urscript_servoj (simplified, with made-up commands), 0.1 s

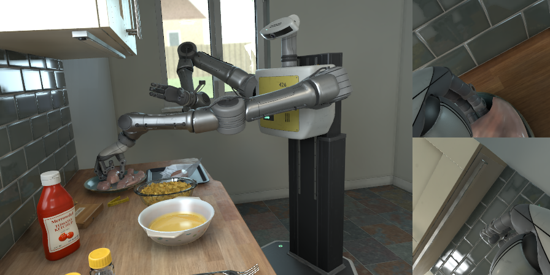R joints -52 133 20 141 -49 -80 -130, 503 -219 318, 63 77 11, 72 -63 28, 104, tips 9 -10 133, 25 112 135, 7 113 135, -11 113 131. L joints 83 0 -55 32 -125 51 -150, 758 -229 21, -1 -14 -99, -93 35 -5, 36, tips 14 -21 134, 25 -73 135, 7 -73 135, -11 -47 60. Torso joints 631. Camera 1036 889 370, -52 -83 -20, -84 54 -6
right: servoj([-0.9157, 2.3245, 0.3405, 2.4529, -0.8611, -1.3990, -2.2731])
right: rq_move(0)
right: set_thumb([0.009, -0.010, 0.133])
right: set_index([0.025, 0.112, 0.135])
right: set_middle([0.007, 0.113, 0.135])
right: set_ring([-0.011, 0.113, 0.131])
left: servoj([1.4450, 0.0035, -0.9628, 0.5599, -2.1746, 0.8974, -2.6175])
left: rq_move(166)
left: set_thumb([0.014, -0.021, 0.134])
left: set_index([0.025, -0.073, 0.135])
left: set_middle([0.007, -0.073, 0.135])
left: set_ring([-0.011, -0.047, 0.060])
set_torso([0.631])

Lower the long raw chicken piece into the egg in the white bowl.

right: servoj([-0.9147, 2.3239, 0.3405, 2.4522, -0.8604, -1.3972, -2.2725])
left: servoj([1.4438, 0.0049, -0.9646, 0.5630, -2.1764, 0.8939, -2.6141])
left: rq_move(205)
left: set_thumb([0.015, -0.040, 0.130])
left: set_index([0.024, -0.063, 0.133])
left: set_middle([0.006, -0.065, 0.132])
left: set_ring([-0.011, -0.046, 0.061])
